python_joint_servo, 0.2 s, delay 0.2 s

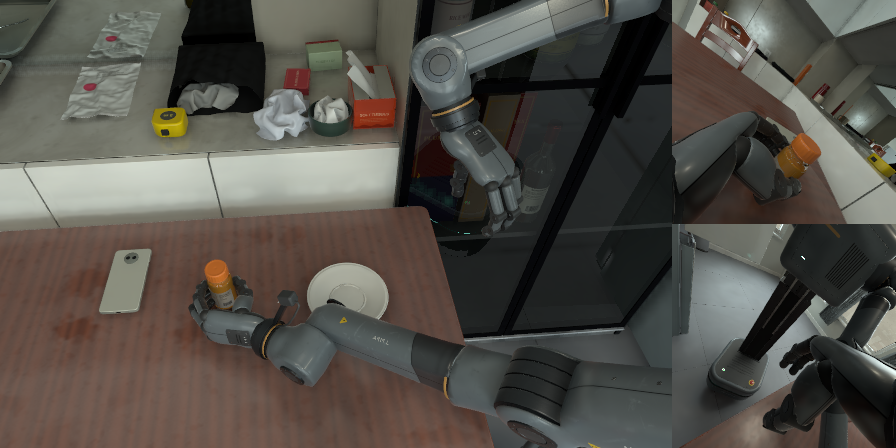R joints 96 35 -104 69 -38 92 51, 478 -9 1005, -1 -1 -100, -99 17 1, 66, tips 17 5 124, 27 88 125, 6 88 125, -16 88 121. L joints 37 -1 25 36 -5 10 76, 788 283 819, 84 -50 -23, -51 -86 1, 36, tips 17 -16 124, 25 -68 125, 6 -70 125, -14 -67 121. Torso joints 677. Camera 290 537 1542, 45 -51 -73, -76 -65 -1
right.servo_j([1.683, 0.612, -1.809, 1.202, -0.666, 1.603, 0.887])
right.gripper.move(0.066)
right.move_thumb(0.017, 0.005, 0.124)
right.move_index(0.027, 0.088, 0.125)
right.move_middle(0.006, 0.088, 0.125)
right.move_ring(-0.016, 0.088, 0.121)
left.servo_j([0.639, -0.018, 0.437, 0.626, -0.096, 0.178, 1.320])
left.gripper.move(0.036)
left.move_thumb(0.017, -0.016, 0.124)
left.move_index(0.025, -0.068, 0.125)
left.move_middle(0.006, -0.070, 0.125)
left.move_ring(-0.014, -0.067, 0.121)
torso.move(0.677)

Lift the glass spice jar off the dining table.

right.servo_j([1.679, 0.669, -1.822, 1.255, -0.584, 1.453, 1.087])
right.move_thumb(0.017, 0.006, 0.124)
right.move_index(0.027, 0.087, 0.125)
left.servo_j([0.432, -0.007, 0.199, 0.941, -0.136, 0.040, 1.505])
left.gripper.move(0.021)
left.move_thumb(0.020, -0.052, 0.113)
left.move_index(0.023, -0.049, 0.118)
left.move_middle(0.006, -0.059, 0.121)
left.move_ring(-0.014, -0.062, 0.119)
